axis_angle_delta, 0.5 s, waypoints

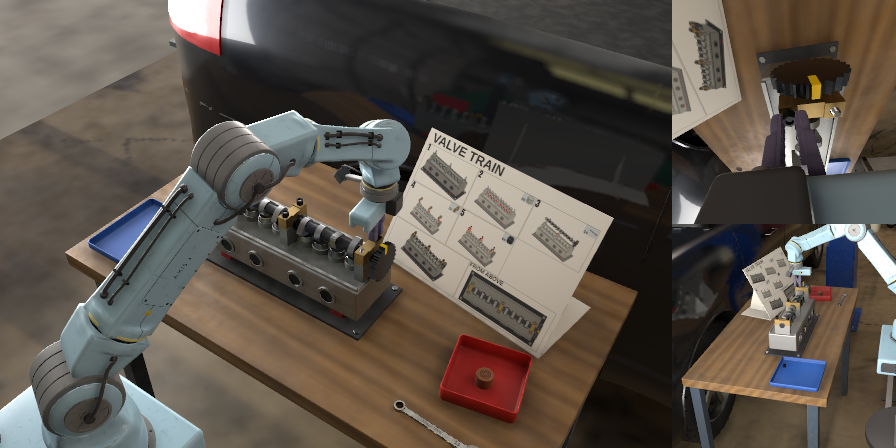R 629 -165 191, 0 0 -100, -100 -8 0, 12. Base. Camera -224 -666 1030, 63 44 -64, 57 -82 0

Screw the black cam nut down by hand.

position: -0.2 -0.8 0.0; rotation: 0.00 -0.01 -1.00 64.7; gripper: 0.0
base: 0.0 0.0 0.0
